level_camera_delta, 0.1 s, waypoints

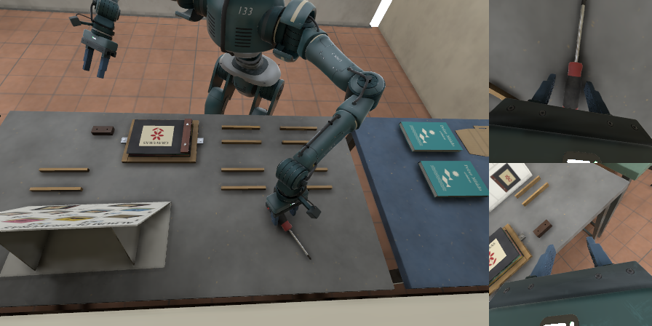R -500 585 717, -35 71 -61, -86 1 51, 60. L 171 694 234, 10 98 -18, -88 1 -47, 56. Base. Camera 1583, 6 85 52, 100 -7 0

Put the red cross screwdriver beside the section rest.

R501501500500499501500 L500501500531500517500 B500500500
